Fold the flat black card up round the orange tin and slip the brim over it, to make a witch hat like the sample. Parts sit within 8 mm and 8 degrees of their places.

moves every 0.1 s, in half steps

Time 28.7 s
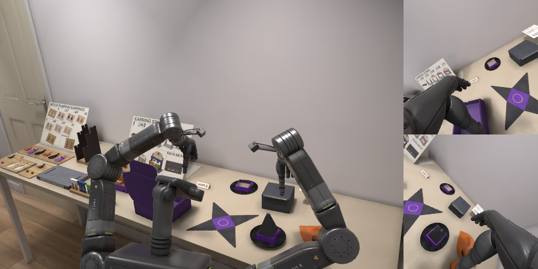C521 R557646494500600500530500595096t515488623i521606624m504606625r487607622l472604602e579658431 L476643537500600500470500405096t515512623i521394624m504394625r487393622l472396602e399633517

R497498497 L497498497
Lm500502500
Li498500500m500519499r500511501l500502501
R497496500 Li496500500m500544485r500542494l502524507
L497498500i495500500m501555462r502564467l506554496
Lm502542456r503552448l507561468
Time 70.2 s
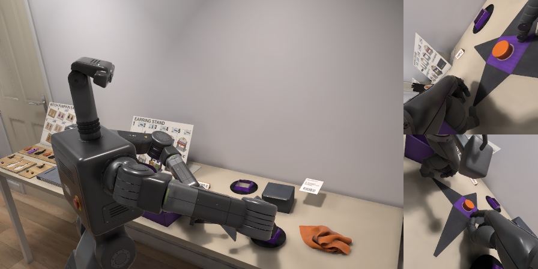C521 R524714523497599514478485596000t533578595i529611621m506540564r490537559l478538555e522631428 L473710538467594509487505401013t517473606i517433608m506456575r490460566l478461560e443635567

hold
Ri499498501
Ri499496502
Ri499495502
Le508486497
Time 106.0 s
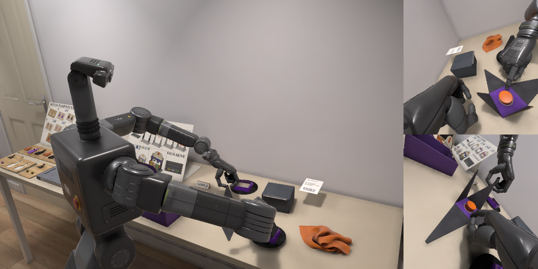C521 R525714523497599515478485596000t533578595i529610621m506540564r490537559l478538555e522631427 L514693568498597476400500506004t518467606i518439608m506456574r490460566l479461559e420616597

hold
Ri499492503
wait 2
R493504499 L499498507
R492494500 L499498513
R492480500 L499498513
R493468499i500495502
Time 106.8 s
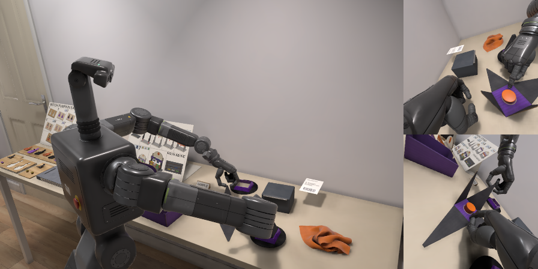C521 R524712523497599513478486597000t533578595i528605623m506540564r490537559l478538555e523629428 L514693569498597475400500506004t518467606i518439608m506456574r490460566l479461559e420617597

R496460499i500496501
R497462500i501505498
R497474500i501507497
L497498500
hold
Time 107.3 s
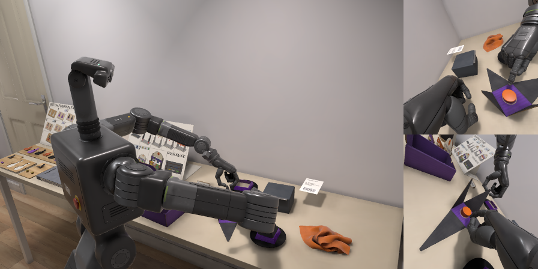C521 R524706523497599512478487597000t533578595i529609621m506540564r490537559l478538555e524624427 L514693570498597476400500506004t518467606i518439608m506456574r490460566l479461559e419617597

hold
Lt504498501i499496502m500500501
Lt524487502i498483510m499498517r500501507l500500501
Lt541471495i500448508m498473545r498493532l499500516
Lt542455482i507428491m496421544r494453553l492479540
Lt523448470i507439479m499401515r491408533l483435537
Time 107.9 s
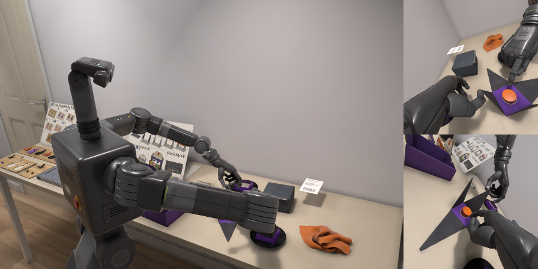C521 R524706523497599512478487597000t533578595i529609621m506540564r490537559l478538555e524624427 L514693570498597476400500506009t550449607i516405620m505446608r490459587l478462569e419617597

Lt499454469i509468481m500417482r490406500l481421510
Lt490472480i505490491r499439478l487439486
Lt493490493i503499499m501490491l497479488
Lt498504506i502508508m500522515r503504503l500495496
Lt493512514i502515513m501580518r504554522l503521513
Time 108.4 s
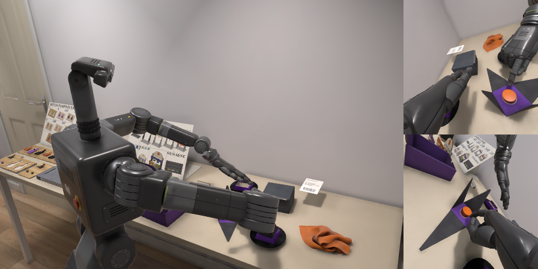C521 R524706523497599512478487597000t533578595i529609621m506540564r490537559l478538555e524624427 L514693570498597476400500506027t559399576i527360600m504354609r482358601l460382590e419617597

Lt484517517i502526519m501606479r507598498l512563508
Lt476518513m501582443r507592455l517579477
Lt481513509r506551441l513556453
Lt489506502i500508504l508520461
Lt496502501m500499493l503501484
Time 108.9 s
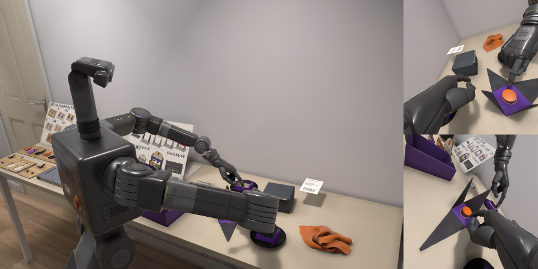C521 R524706523497599512478487597000t533578595i529609621m506540564r490537559l478538555e524624427 L514693570498597476400500506000t534419595i529385619m505460568r490464568l477464565e419617597

Lt500502500m500499497r500499494l501499495
Rt500498502i499500500 Ll500499496
Rt499484515i496500501m500500501 Lt500502500i500501500m500500499
Rt493453530i492498502m500501505r500501501l501500501 Lt500501500
Rt488431528i491493503m501501506r500502505l501500502
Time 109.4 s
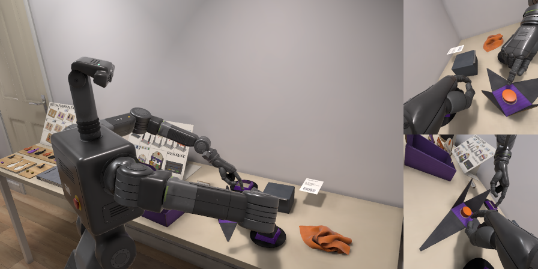C521 R524706523497599512478487597000t531562610i525610622m506540566r490538559l478538555e524624427 L514693570498597476400500506000t533422595i529390621m505459564r490463559l478463555e419617597

Rt488435515i493496502m501502508l501501504
Rt489455502i494498501r500501503
Rt493474497m500502504r500500502l500501503 Lt499500500
Rr500500502
Rt498492498i499500500
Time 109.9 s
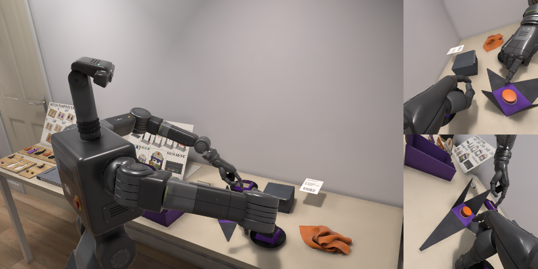C521 R524706523497599512478487597066t517493625i516606624m506543574r490539564l478539559e524624427 L514693570498597476400500506000t533422595i529390621m505460564r490463559l478463555e419617597

R500496503t499506500i499495501r500501501 L497490500501506499500
R500494506500502497500t499513501i499490502r500501501 L496474499504514496500
R501492514500502494500t500513501i500488501e507482520 L493462499505522491500
R502490521498502493500t500509501i500487496 L487458496505526488500
R503490530498500493500t500503499i500489492 L478466494505530486500
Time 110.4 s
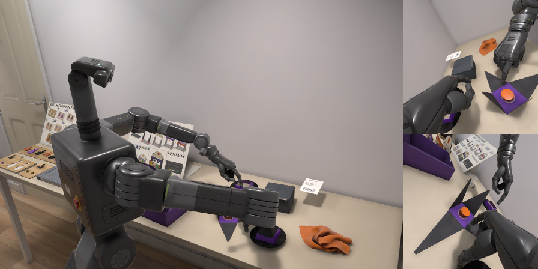C521 R524705525500599512478488597049t515503626i515591625m506543574r490540566l478539560e525622430 L513688569500598479402504518000t532422595i529390621m505460564r490463559l478463555e417616599

R506490535497500492500t500501497i501489484 L473474491505532486500
R508490539497502492500t500504493i501489486 L468484487505532486500
R508490542498502493500t500509486i501490490 L468492485505532488500
R508492542498504493500t500511484i501490497 L467500486505532491500
R509494541498504493500t501511488i501495500 L468504485505532491500
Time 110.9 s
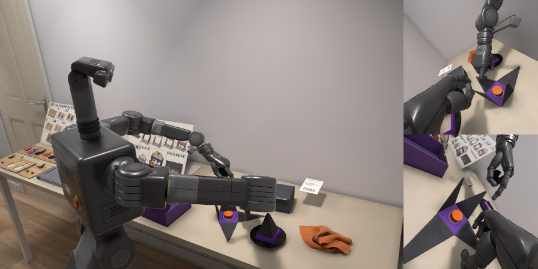C521 R527703535506599510479492597030t516513613i517573607m506543574r490540566l478539560e526619440 L506684567505598483411512544000t532422595i529390621m505460564r490463559l478463555e410621602

R512496540498504493500t501510494i500495500 L468512487507532493500e485518502
R512500540498504493500t501510498i500496500 L468520487507534493500e490520499
R512504540498506493500t500503499 L471528490510534492500
R513504539498506493500t500501499i500498500e495492553 L474538493510532492500
R513506539500508494500t500500499 L480544495508528494500
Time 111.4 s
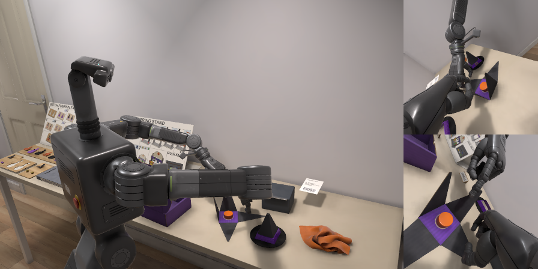C521 R530704545512599508483494598017t516523606i517567608m506543574r490540566l478539560e525617451 L500690565508599488427514567000t532422595i529390621m505460564r490463559l478463555e407626602

R515508538500508494500t501503500 L487548496504522496500
R514510535498508496500t500501500 L493544499503514497500
R516510533498508496500t501503499i501496498m500500499r500500499l501500499 L497542497
R513512528498508496500t500501500i500499500m500501500r500501500l501500500 L499540499
R508514518500506494500t500503499i500497499m500500499r500500499 L499540499
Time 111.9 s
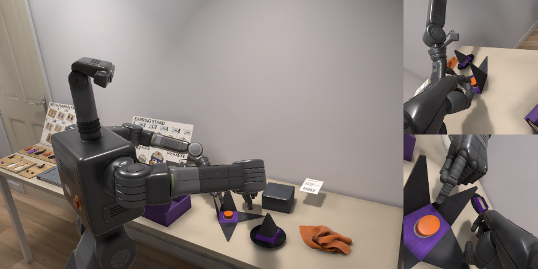C521 R534707553516599505489496599012t517526606i518565607m506543574r490540566l479539559e523618461 L498702564508599489436514575000t532422595i529390621m505460564r490463559l478463555e408634599

R503514508t500501501i500502501m500500501r500500501 L499536499e508516488
R501512501500502497500 L499532499
R499508499 L499522499
hold
L499502499
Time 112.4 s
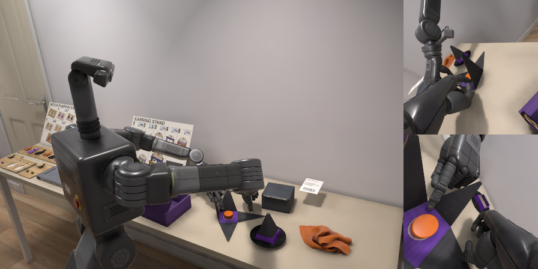C521 R535710554517598505491497600012t517528607i518566608m506543575r490540566l479539560e522620464 L498709564508599489435514575000t532422595i529390621m505460564r490463559l478463555e409637597

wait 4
L500496497
hold
hold
R497498497
hold
hold
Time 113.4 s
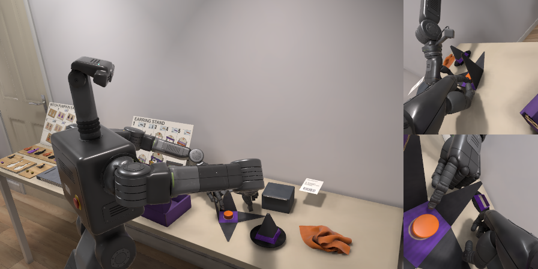C521 R535710554517598505491497600012t517528607i518567608m506543575r490540566l479539560e522619464 L498708564508599489435514575000t532422595i529390621m505460564r490463559l478463555e409637597

L497510500
L496520502
L488520508
L479508514500498500500
L468500517500494500500
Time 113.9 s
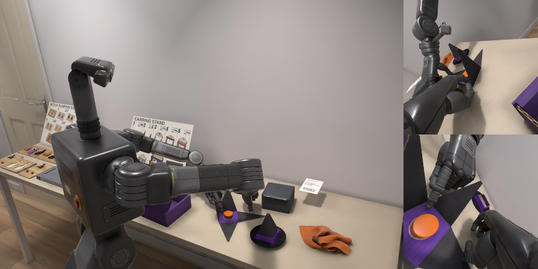C521 R535710554517598505491497600012t517528607i518567608m506543575r490540566l479539560e522619464 L496712566508599489435514575000t532422595i529390621m505460564r490463559l478463555e407639596

L465498512500490500500
L464498510500490500500
L465498509500490500500
L464498510500490500500
L464498510500490500500
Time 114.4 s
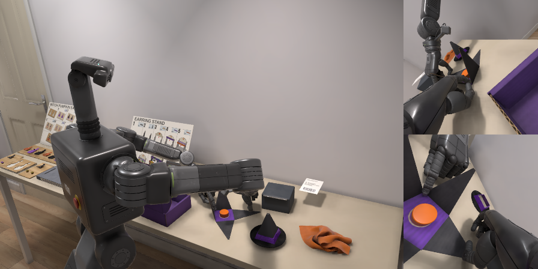C521 R535710554517598505491497600012t517528607i518567608m506543575r490540566l479539560e522619464 L488712569509599490429514569000t532422595i529390621m505460564r490463559l478463555e398638601

L465498509500490500500e465486514
L465498509500490500500e468486514
L467498510500492500500e468488511
L471498508500494500500
L490496496500496500500
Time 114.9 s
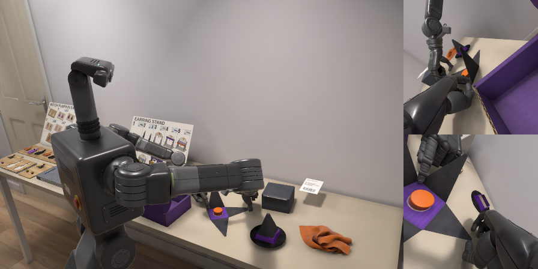C521 R535710554518598505491497600012t517528607i518567608m506543575r490540566l479539560e522619464 L480712571510599491424514564000t532422595i529390621m505460564r490463559l478463555e390635604

L508496485
L513494485
R500498497
hold
hold
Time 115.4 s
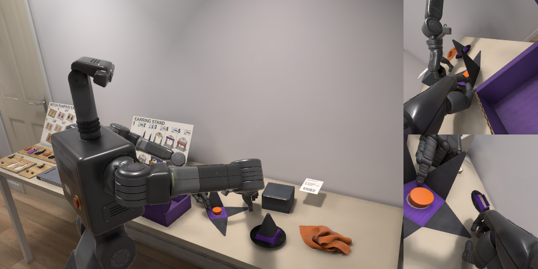C521 R535710554517598505491497600012t517528607i518567608m506543575r490540566l479539560e522620464 L482711570510599491424514563000t532422595i529390621m505460564r490463559l478463555e391635603

hold
L504502493500494500500
L505506488500488500500
L504512490
L497516497501494499500
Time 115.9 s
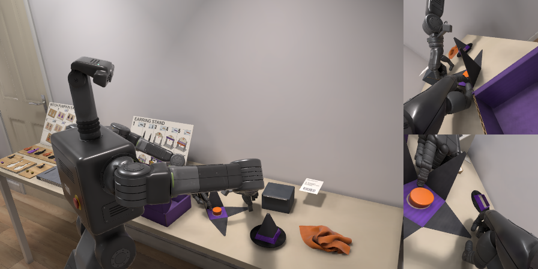C521 R535710554517598505491497600012t517528607i518567608m506543575r490540566l479539560e522620464 L482713568510599491421514559000t532422595i529390621m505460564r490463559l478463555e392635603

L497512500
hold
hold
L499504499
Li499502502
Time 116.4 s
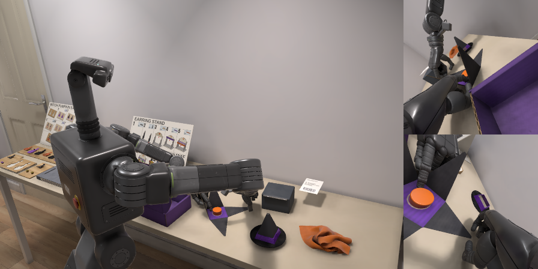C521 R535710554518598505491497600012t517528607i518567608m506543575r490540566l479539560e522620464 L482714569512599491420515558000t532422595i529389620m505460564r490463559l478463555e391636603

R501502501500496500500 Li499503502
R505512507500492500500
R505522510500490500500e489538509 Li500502501
R503528508500492500500
R502522504
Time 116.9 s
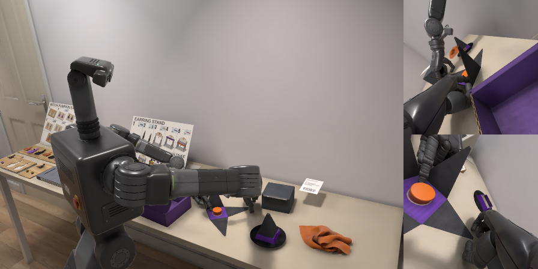C521 R535714556517598505486497599012t517528607i518567608m506543575r490540566l479539560e520626465 L482714569512599491420515558000t532422595i529389621m505460564r490463559l478463555e391636603

Li499501500
Rt501502501i500498501
Rt500504501i500496501
Li499504501
R498508496t500504500i500495500 Li499505501
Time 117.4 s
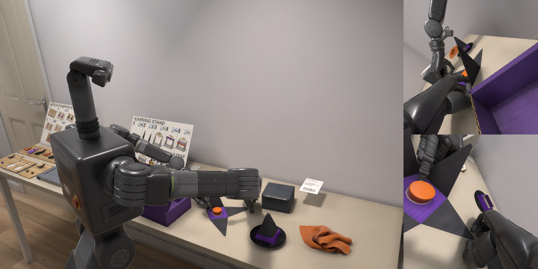C521 R536714557517598506485497599008t517530606i518563607m506543575r490540566l479539560e520627465 L482714568512599491420515558000t532422595i529388621m505460564r490463559l478463555e391636603

Ri500496500
Ri501496501 L497504500
Rt500502501i500497501 Li500505502
Rt500503501
Ri500501501
Rt501500500i500499500m500500499r500500499 Li499506502
Rt501502498i501496498m500500497r500500497l500500498
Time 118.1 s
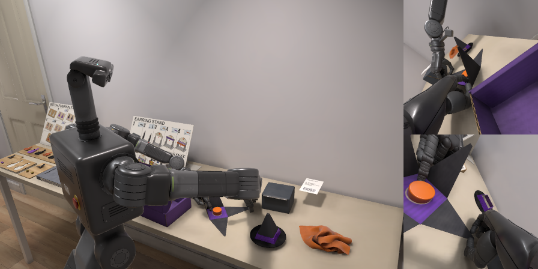C521 R536714557517598506485497599002t517534606i518560607m506543574r490540566l479539560e520627465 L482714568512599491420515558000t532422595i529390621m505460564r490463559l478463555e391636603

Rt501504498i501494498l500500497 Li499506503
Ri501494498m500500497r500500497l501500497 Li499506503
R498506493m500500497r500500497l501501497
R498504493m500500497r500500497
hold
R498500493m500500497r500500497l500500498
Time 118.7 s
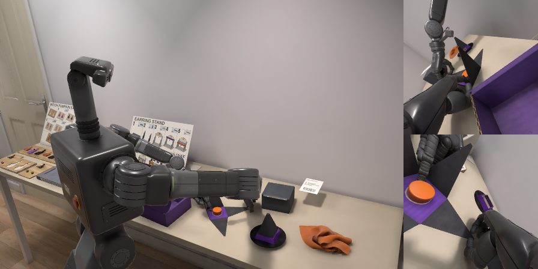C521 R536714557517598506485497599002t517534606i518559607m507543569r490540561l479540555e520627465 L482714568512599491420516558000t532422595i529390622m505460564r490463559l478463555e391636603

R497492494
R496478496499500499500
R489454498496500499500m500500497r500501498l500501498
R480436495494500500500t501506497i501493497e513430501
R467428494494500503500 Li499505501
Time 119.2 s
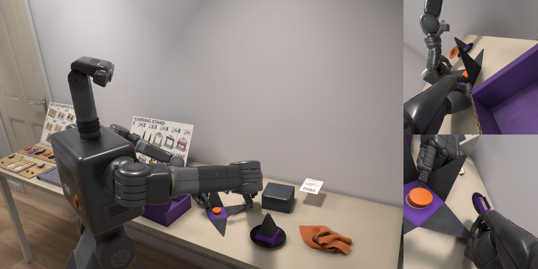C521 R534707556517598504485499599002t517534606i518558607m507544565r490541558l479541552e522619465 L482714568512599490420516558000t532422595i529391622m505460564r490463559l478463555e391636603

R460432493495500506500t501504498i501496498m500501498r499501499l500501499
R454442494494500519500m500501500r499502500l500500501
R453456492493500531500t501503499i501497499m500500501r500501500l500500501
R456472492493500540500t500501500i500499500r500500501
R459482492494500543500t500499500i500501500m500499500r501499500l500500499 Li498504502
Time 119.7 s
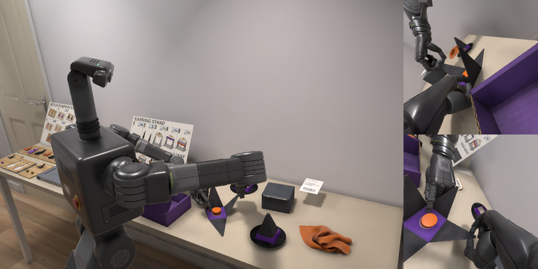C521 R524695554501600499485501599002t517534606i519558608m507544565r490542558l478541553e523613461 L482714568512599490420516558000t532422595i529391621m505460564r490463559l478463555e391636603

R461494492494500543500t500498500
R461500492494498543500
R464500495495500541500t500500501 Li498503501
R463504493495500541500t500501500e490538508
R460510493495500541500t500501500
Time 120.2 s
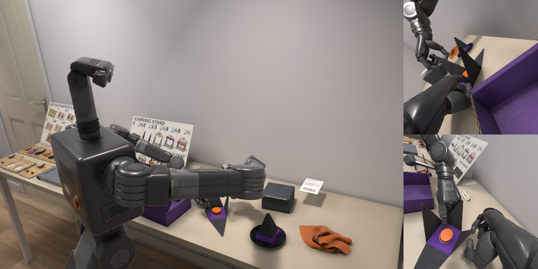C521 R514694553467594494485501599003t517533607i519559607m507543564r491541557l478541552e522623461 L482714568512599490420516558000t532422595i529391622m505460564r490463559l478463555e391636603

R456518492495500541500 Li498503501
R449530491494500533500
R444540490497500524500
R451538491498500514500 Li498503501
R466528493 Li498502501
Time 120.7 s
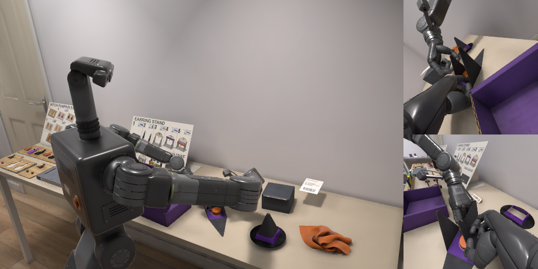C521 R501701551444582490484501599003t517533606i519559607m507543564r491541557l478541552e519634462 L482714568512599490420516559000t532422595i529391621m505460564r490463559l478463555e391636603

R477518495
R484514497
R491508498
hold
R497500497i499501501
hold
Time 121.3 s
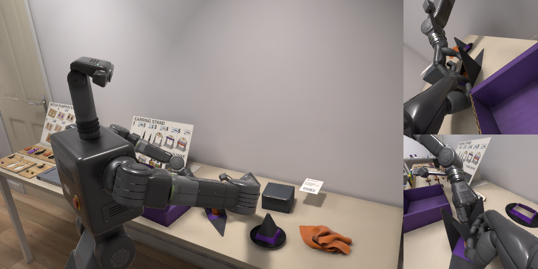C521 R497704550444582490484501599003t517533606i518558607m507543564r491541557l478541552e518636461 L482714568512599490420516559000t532422595i529390621m505460564r490463559l478463555e391636603

Ri499502501
hold
hold
Ri499502502
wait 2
R518480501e506482503
R538458502501500496500
R560438508502500483500 Li498502501
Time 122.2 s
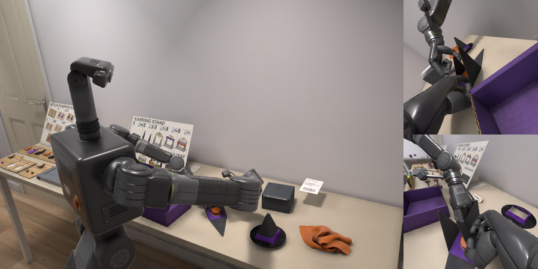C521 R502699551445583491485501599004t517533606i518560609m507543564r491541557l478541552e519633462 L482714568512599490420516559000t532422595i529390621m505460564r490463559l478463555e391636603

R566438508504500471500i500499499
R570452509505500462500i500500499m500500502r500499501l500500501
R567474507507500460500m500500505r499500503
R563494508507500463500t501500500m500500506r499499504l501498505
R556504507506500470500m500500506l500499504e502480510
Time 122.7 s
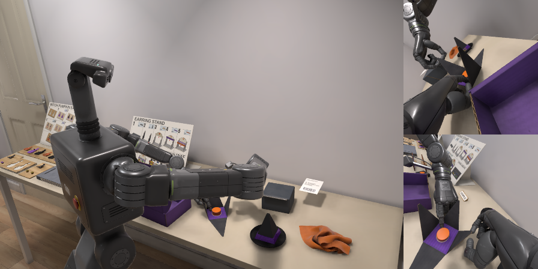C521 R518692553469595495485501599004t517533606i518560608m507543569r490540560l478540553e522622461 L482714568512599490420516559000t532422595i528390621m505460564r490463559l478463555e391636603

R534508504502500483500m500500505r500501504e499488510 Li499503501
Rm500500502r500500504l500500502e499494507
R501500499500500497500m500500502r500501503
Rr500500502l501500502
hold
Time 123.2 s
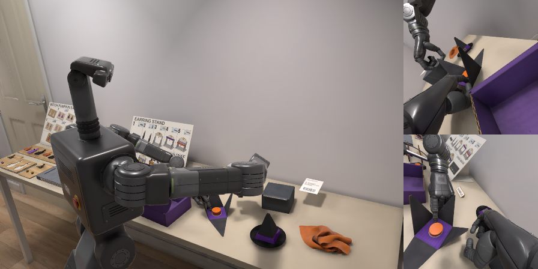C521 R523694554478597495485501599004t517533606i518561608m507543574r490541565l479540558e522621462 L482714568512599491420516559000t532422595i529390621m505460564r490463559l478463555e391636603

Rl500500502
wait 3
R500500497
Li499503502
hold
R500498500
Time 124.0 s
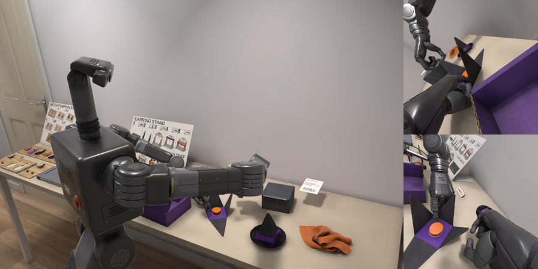C521 R523694554478597495485501599004t517533606i518561608m507543574r490541565l478540559e522621462 L482714568513599490420516558000t532422595i529390622m505460564r490463559l478463555e391636603

Li499501501
R505496491500502500500t500494501i499506500
R517492475499508499500 Li499502501
R524486446497516494500 Li499503501
R522480417495524490500t500498500 Li499504501
R512476400494532489500t500500499e521422408 Li499504501
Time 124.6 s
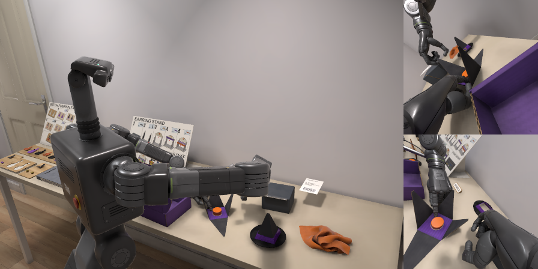C521 R527692545480598495494504600012t517527607i517567608m507543574r490541565l478540559e525616453 L482714569512599490420516558000t532422595i529388621m505460564r490463559l478463555e391636603

R501478406494538489500e512412424 Li499503500
R488486424494540489500e504428442
R479492443495540490500e499458453 Li500505501
R474500455495540490500e499488456
R474500466497540492500e500504465
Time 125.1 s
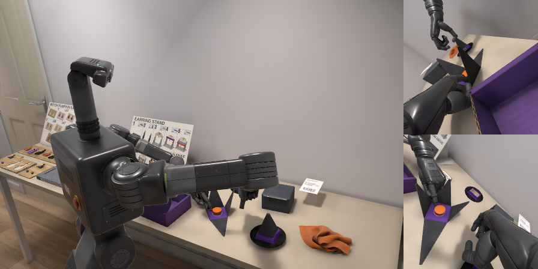C521 R525689528488599496527507596012t518528606i517567608m507543574r490541565l478540559e527601437 L482714569512599491420515558000t532422595i529390621m505460564r490463559l478463555e391636603

R472512469497540492500 Li499506502
R471510476498542490500 Li499505502
R469512480497542489500
R469516483497542489500
R468520485497540489500 Li500506502
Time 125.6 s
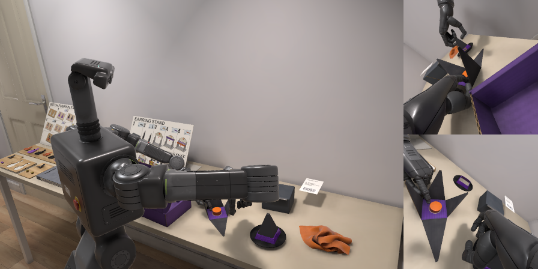C521 R518692522495600497558506581012t518528606i517567608m507543574r490541565l478540559e527609434 L482714568512599491420515558000t532422595i528390621m505460564r490463559l478463555e391636603

R468522485497540489500
R468524485495540490500e498530541 Li500506503
R467526486495542490500
R468528487495542490500
R468534487494540492500
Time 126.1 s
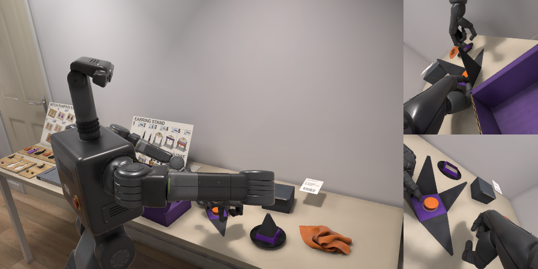C521 R511699518502600494582502557012t518528606i517567608m507543574r490541565l478540559e526618444 L483714568512599491420516558000t532422595i529391622m505460564r490463559l478463555e391636603

R471532487494540492500 Li499505501
R472534486492540490500 Li499504501
R475534486491540492500e480542558 Li499505501
R478534488491540492500e480530560
R484532491491536495500e480526552
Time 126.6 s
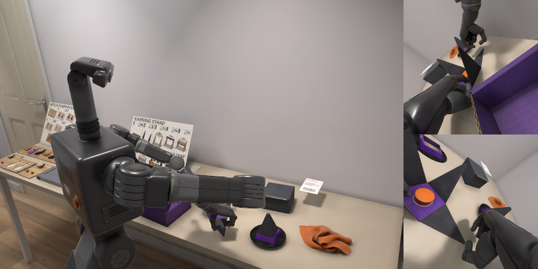C521 R505707515506599487597498526012t518528606i517567608m507543574r490541565l478540559e522629457 L482714568512599491420516558000t532422595i529390621m505460564r490463559l478463555e391636603

R488530495493530496500e482528538
R496530496496520499500 Li500505502
R497532497
R501526499
hold
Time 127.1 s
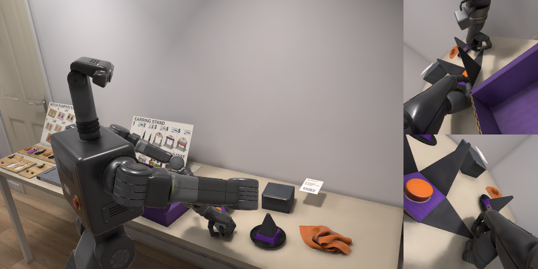C521 R504714514505598483599497511011t517528606i517566607m507543574r490541565l478540559e518634462 L482714568512599491420516558000t532422595i529390621m505460564r490463559l478463555e391636603

Rt500499501
hold
hold
Rt500504501i500496501
Rt501504501
hold
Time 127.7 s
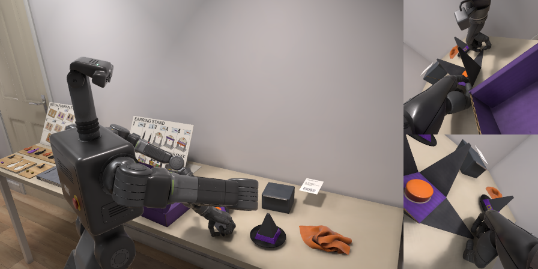C521 R504714514505598483599497511007t517531606i518563607m507543574r490541565l478540559e518634462 L482714568512599491420516558000t532422595i529390621m505460564r490463559l478463555e391636603

Rt501503501i500496501
Ri500496501
Rt501502501
R498508496t501502501i500497501
Rt501503501i500501501 Li500505503
hold
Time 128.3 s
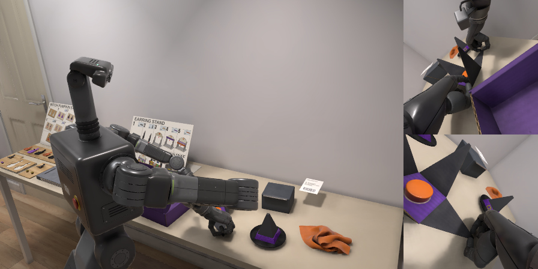C521 R504714514505598483599497511002t517535606i518560607m507543574r490541565l478540559e518634462 L482714569513599491420516558000t532422595i529390622m505460564r490463559l478463555e391636603

Rt501499500i500500501
Rt501500499i501497499m500501499r500500499l501500499
Rt501503498i501494498m500500497r500500497l501500497 Li500505501
hold
R497504497m500500497r500500497 Li500503501
